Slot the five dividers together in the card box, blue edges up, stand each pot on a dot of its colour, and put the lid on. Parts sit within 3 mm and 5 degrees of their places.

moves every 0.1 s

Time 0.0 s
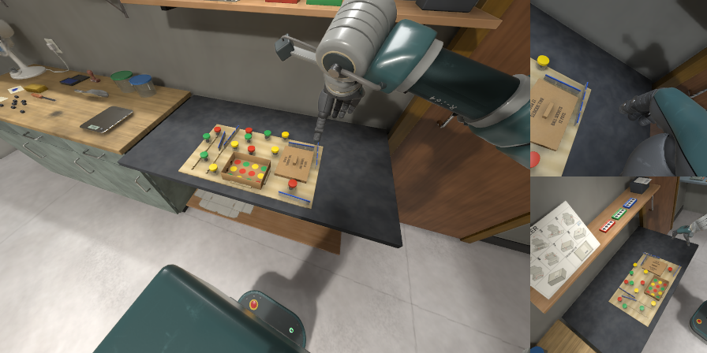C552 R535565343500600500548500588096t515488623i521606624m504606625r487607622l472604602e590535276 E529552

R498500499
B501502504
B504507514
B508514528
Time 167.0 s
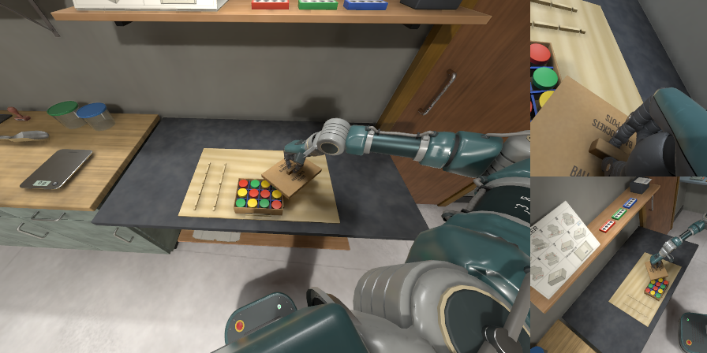C552 R521621358499600500435500576003t515532624i517555626m506545563r490542556l478542551e604553297 E479552

R481499490500521501500
R481499490500520501500
R481499489500520501500
R481499489500521501500
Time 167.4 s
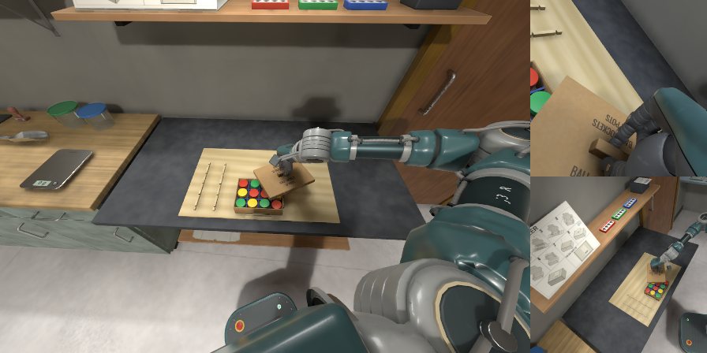C552 R513622354498600499460500591003t515532624i517555626m506545563r489542556l478542551e599553304 E479552

R482499490499521501500
R483500491499520501500
R483501490499519500500
R478504487500517500500
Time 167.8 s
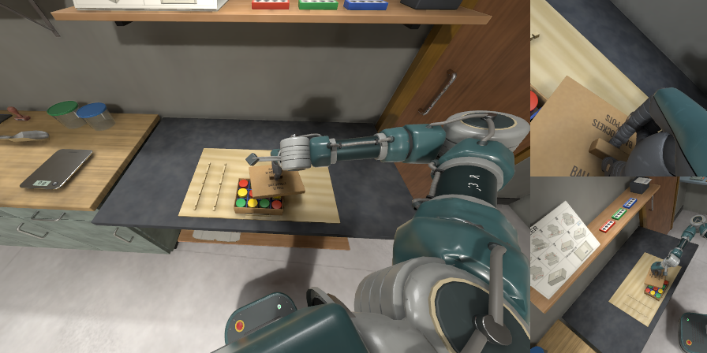C552 R506622350496600498488501599003t515532624i517555626m506545563r489542556l478542551e590555313 E479552

R473506485500513500500
R471509484500510500500t502509498i501491497r500501500
R474509485500508500500
R484506490500505500500
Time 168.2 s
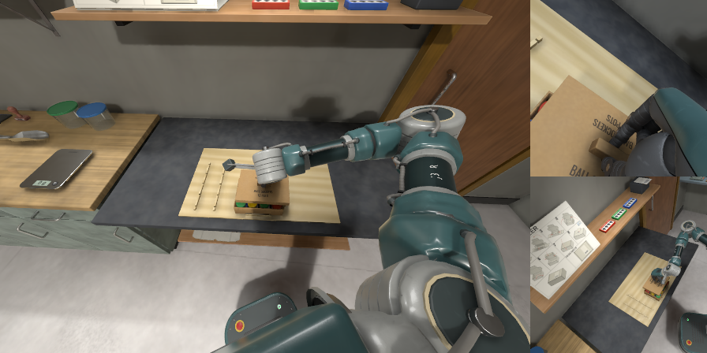C552 R495625344496600499507501600003t516532624i516555626m506545563r490543556l478542551e576558323 E479552

hold
hold
R500499499
hold
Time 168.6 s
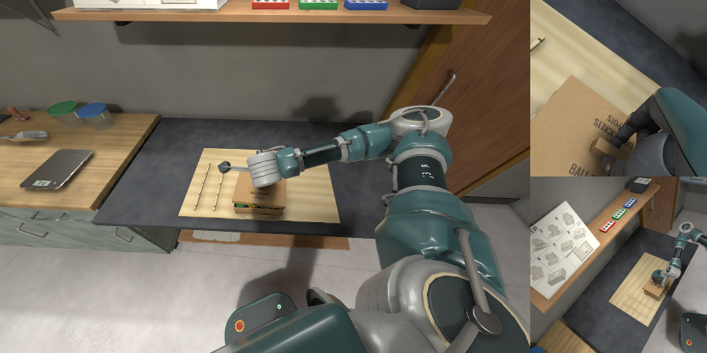C552 R493626343496600499509501600003t516532624i516555626m506545563r490543556l478542551e574559324 E479552

R498501498499497501500
R499503497498495501500
R500507497498496501500
R499508498
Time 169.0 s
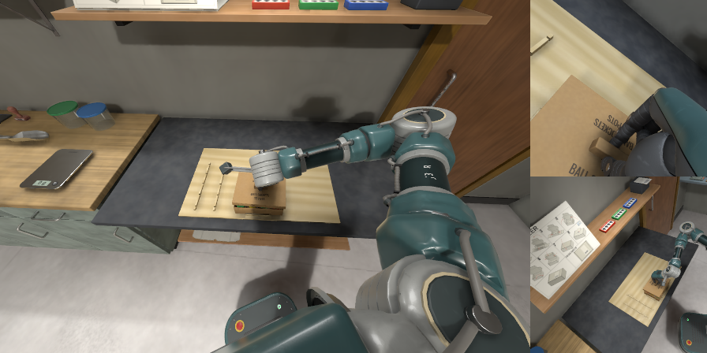C552 R493627343495600497505503600003t516532624i516555626m506545563r490543556l478542551e575559323 E479552

R497506497499500501500
R495502495500500500500
R495502495503500498500
R496503496505500496500
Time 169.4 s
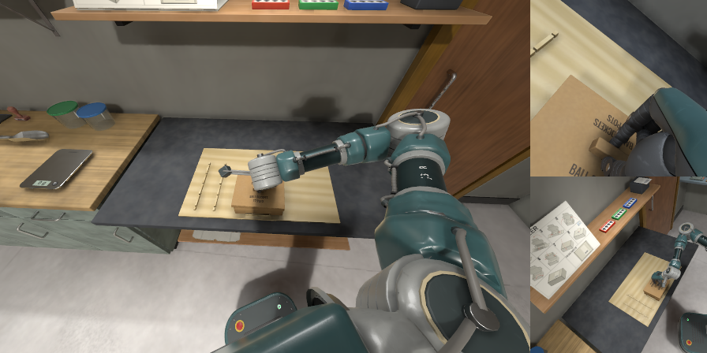C552 R492630341495600497504503600003t516532624i516555626m506545563r490543556l478542551e573561324 E479552

R498506497504500496500
R500507498503500498500
R501507499502500499500
R500506499
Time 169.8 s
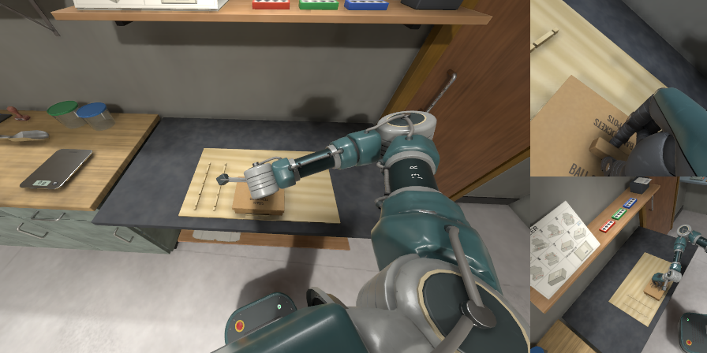C552 R492633341499600502504498600003t516532624i516555626m506545563r490543556l478542551e571563325 E479552

R499503499
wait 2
R500501499t501505499i501496499
R500500499t500501500i500501500
Rt500499500
Rt500498500i500501500
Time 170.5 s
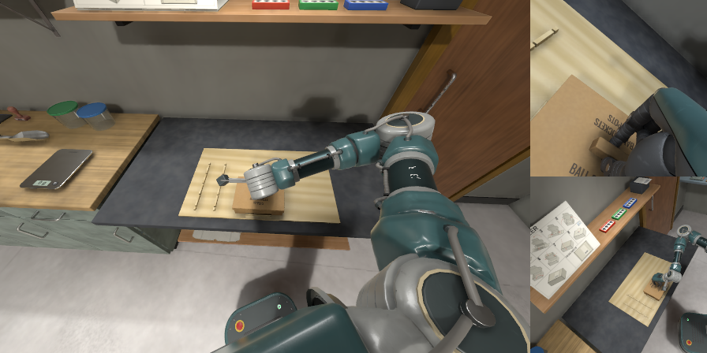C552 R492633341499600502504498600005t516530625i516557626m506545563r490543556l478542551e571563325 E479552

R500499499t500498500i500502500
R500495498t500497500i499503500
R499485498t500493500i499511500m500499504r500498503l501498502
R499475498t500488500i499516500r500497504l500499503e502485500
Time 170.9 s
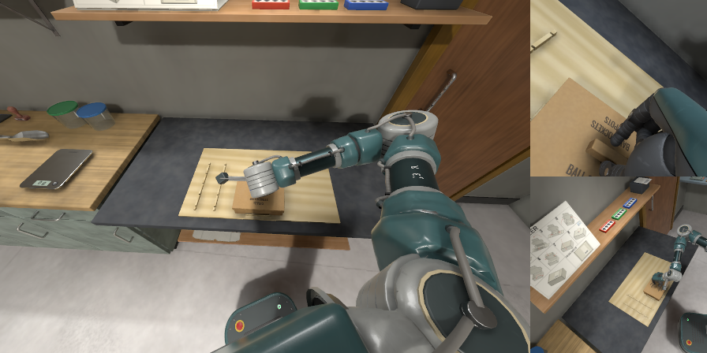C552 R492629341499600502504498600014t516525625i515563626m506544565r490542558l478541552e571562325 E479552

R496467496t499487499i499517499m500499508r500498507l501498505
R492462493t500492499i500510499
R484463485t500498500m500500506r500500504
R479467480m500500504l500500502
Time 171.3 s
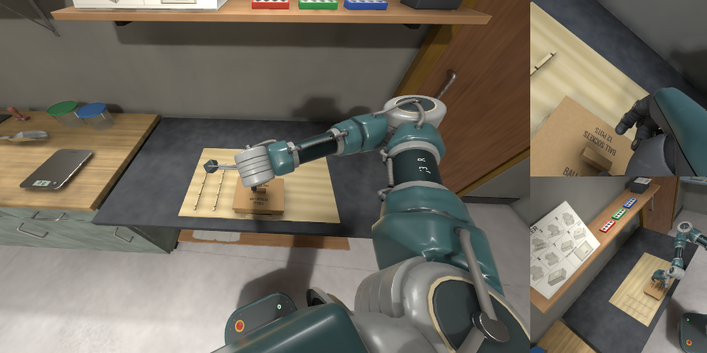C552 R488614337499600502504498600029t515516624i515576625m506543572r490540564l479539557e569555326 E479552

R478475479r500500502
R482482483l500500502
R490490490e488492504
R496496496r500500501
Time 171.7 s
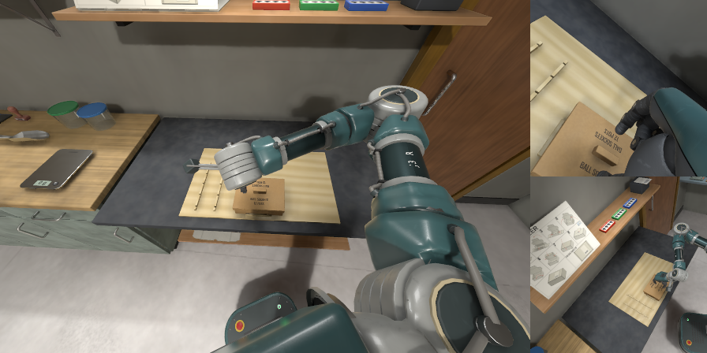C552 R482609332499600502504498600028t515516625i515576625m506543574r490540566l478539559e560553330 E479552

Rl501500501
hold
hold
R499499498
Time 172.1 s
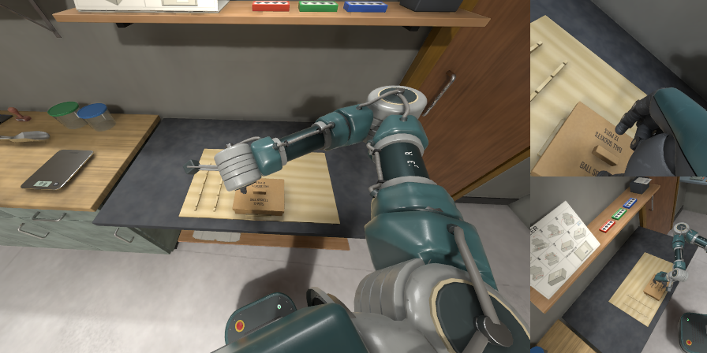C552 R482609332499600502504498600028t515516625i515576625m506543574r490540566l479539559e560552330 E479552

hold
hold
hold
hold
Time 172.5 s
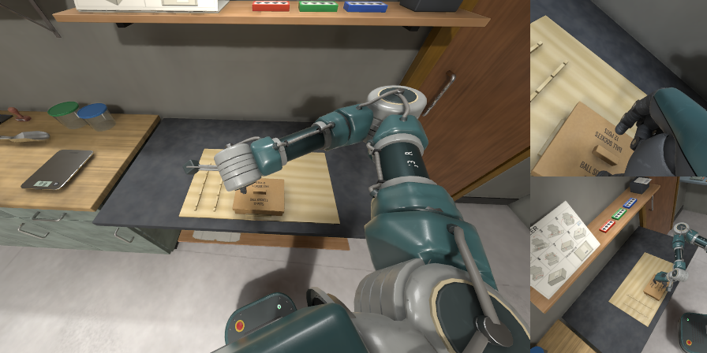C552 R482609332499600502504498600028t515516625i515576625m506543574r490540566l479539559e560552330 E479552

done
